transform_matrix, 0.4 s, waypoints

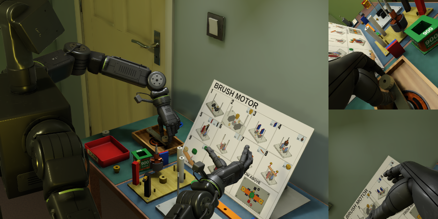R 506 -220 250, 43 89 16, 90 -43 1, 81, tips 13 -10 103, 18 89 104, 3 90 105, -11 90 102, -24 88 86. L 541 209 52, -1 3 -100, -7 100 3, 22, tips 13 -16 104, 13 -63 105, 6 -37 62, -8 -34 55, -18 -33 50. Base. Camera -98 -1059 884, 40 80 -45, 90 -45 0
right matrix: -0.078 0.902 0.425 0.506 -0.143 -0.432 0.890 -0.220 0.987 0.008 0.163 0.250; gripper: 0.081; thumb: 0.013 -0.010 0.103; index: 0.018 0.089 0.104; middle: 0.003 0.090 0.105; ring: -0.011 0.090 0.102; little: -0.024 0.088 0.086
left matrix: -0.997 -0.074 -0.009 0.541 -0.074 0.997 0.025 0.209 0.007 0.026 -1.000 0.052; gripper: 0.022; thumb: 0.013 -0.016 0.104; index: 0.013 -0.063 0.105; middle: 0.006 -0.037 0.062; ring: -0.008 -0.034 0.055; little: -0.018 -0.033 0.050
base: 0.000 0.000 0.000

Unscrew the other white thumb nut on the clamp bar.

right matrix: -0.077 0.902 0.425 0.505 -0.142 -0.432 0.891 -0.220 0.987 0.008 0.162 0.250
left matrix: -0.976 0.220 -0.003 0.541 0.220 0.976 0.002 0.205 0.004 0.002 -1.000 0.054; little: -0.017 -0.032 0.051
